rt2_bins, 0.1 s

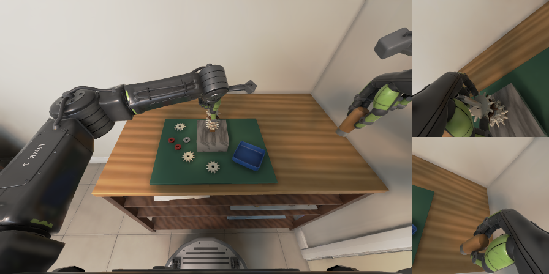R 370 -360 1110, 0 1 -100, 91 -41 0, 20, tips 13 28 124, 23 65 126, 6 61 124, -10 43 56, -22 42 51. L 554 -29 968, 4 1 -100, -100 -5 -4, 28, tips 16 -18 108, 16 -77 109, 6 -44 73, -10 -40 65, -22 -39 59. Base. Head 0 49. Camera 100 -2 1350, 66 0 -75, 0 -100 0

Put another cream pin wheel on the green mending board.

0 128 128 128 128 128 128 244 128 128 128 128 128 128 128 128 128 128 128 128 128 128 128 128 128 128 128 128 128 227 128 128 128 128 128 128 128 128 128 128 128 128 128 128 128 128 128 128 128 128
